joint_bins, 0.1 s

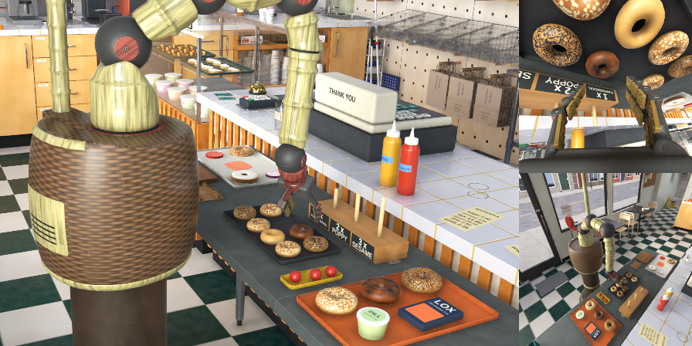R joints 27 56 25 104 -49 -41 4, 563 -117 921, 55 28 -79, -32 94 11, 80. Torso joints 504. Base. Camera -839 -1325 1674, 67 67 -33, 71 -70 4

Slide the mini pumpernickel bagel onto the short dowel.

128 132 129 124 129 127 127 154 128 128 128 128
